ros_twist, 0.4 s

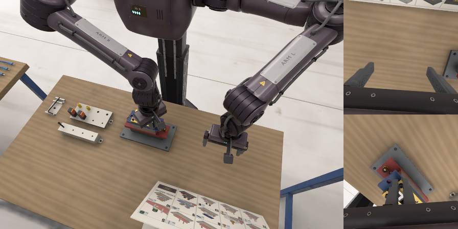R 403 88 151, 0 0 -100, 81 -59 0, 8. L 423 362 172, 0 0 -100, 1 -100 0, 110. Base. Camera 709 287 857, -46 -18 -87, -31 95 -3

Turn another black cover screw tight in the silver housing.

right_twist: {linear: {x: 0.005, y: -0.005, z: -0.002}, angular: {x: 0.01, y: -0.01, z: -0.96}}
right_gripper: {position: 0.000}
left_twist: {linear: {x: 0.000, y: 0.000, z: 0.000}, angular: {x: 0.00, y: 0.00, z: 0.00}}
left_gripper: {position: 0.110}
cmd_vel: {linear: {x: 0.000, y: 0.000}, angular: {z: 0.000}}
